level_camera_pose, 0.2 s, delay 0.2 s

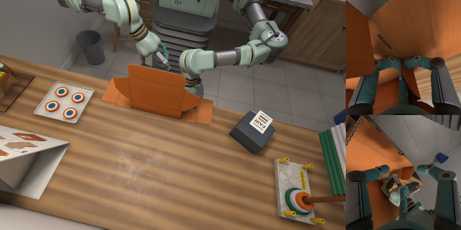R 13 517 522, 54 84 -6, 83 -53 17, 68, tips 0 -42 144, 36 21 144, -36 21 144. L 100 630 381, -5 97 -22, 98 1 -20, 0, tips 0 11 130, 5 -4 131, -6 -4 131. Base. Camera 633, 9 87 49, 99 -11 0
R503629381554584494583447517068t500500500i500500500m500500500 L525657345495597478598501480000t500500500i500500500m500500500 B500500500

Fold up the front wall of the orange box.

R496628382574567496562430465068m500499500 L525662345496598479598500479013t500483489i479514477m522513478
